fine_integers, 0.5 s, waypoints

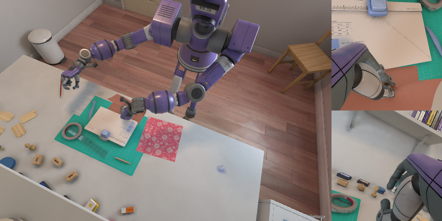R 480 -607 140, 69 9 -72, 72 -19 67, 11, tips 17 28 107, 18 65 108, 6 43 75, -10 40 66. L 440 -316 59, -59 -58 -55, -73 9 68, 0, tips 14 -37 126, 21 -48 125, 4 -48 126, -13 -47 122. Camera 837 41 944, -47 -11 -88, -33 94 7
48004,-60701,14035,19645,16722,8783,1068,1741,2847,10687,1776,6507,10827,614,4323,7451,-997,4043,6610,44046,-31559,5868,16471,-13983,-1019,0,1400,-3730,12584,2147,-4796,12476,428,-4846,12565,-1251,-4682,12187

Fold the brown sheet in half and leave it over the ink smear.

48014,-60681,14059,19640,16724,8792,1068,1764,2780,10665,1777,6479,10818,612,4327,7464,-997,4053,6650,44571,-31522,5127,16489,-13748,-1264,0,1572,-5164,12166,2042,-4195,12272,476,-4488,12362,-1250,-4673,12184
